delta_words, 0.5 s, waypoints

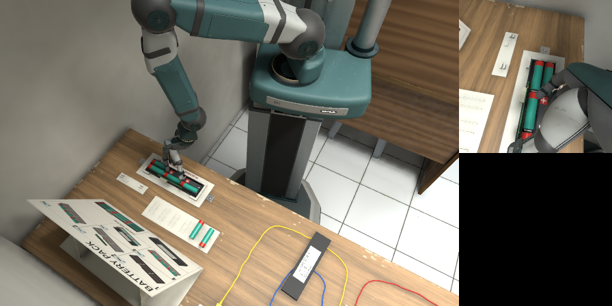R -201 959 561, -1 81 -58, -63 45 64, 51, tips 15 2 124, 14 93 125, 7 44 74. Base. Camera 1832, -1 83 55, 100 2 0

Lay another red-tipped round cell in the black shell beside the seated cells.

R right 32 up 5 near 72 tipaway 2 cw 26 tipright 26 close 1t500499500i501499501m500500500
